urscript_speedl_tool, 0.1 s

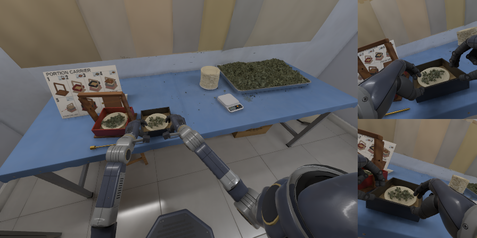R -58 538 454, -46 80 38, -7 -46 89, 28, tips 15 25 125, 24 68 125, 6 68 125, -10 41 66, -21 39 59. L -183 538 427, 27 80 53, 29 46 -84, 28, tips 15 -25 124, 24 -68 125, 6 -68 126, -10 -40 66, -22 -39 60. Base. Head -12 47. Camera 1383, 0 73 68, 100 0 0

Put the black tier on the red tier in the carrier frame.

speedl(in_tool([-0.031, -0.024, 0.052, -0.04, -0.09, -0.07]), a=5) # right
rq_move(181) # right
set_thumb([0.000, 0.000, 0.000]) # right
set_index([0.000, 0.000, 0.000]) # right
set_middle([0.000, 0.000, 0.000]) # right
set_ring([0.000, 0.000, 0.000]) # right
set_little([0.000, 0.000, 0.000]) # right
speedl(in_tool([-0.033, 0.025, 0.048, 0.00, 0.00, 0.00]), a=5) # left
rq_move(181) # left
set_thumb([0.000, 0.000, 0.000]) # left
set_index([0.000, 0.000, 0.000]) # left
set_middle([0.000, 0.000, 0.000]) # left
set_ring([0.000, 0.000, 0.000]) # left
set_little([0.000, 0.000, 0.000]) # left
set_base([0.000, 0.000, 0.00])
set_head([0.00, 0.00])
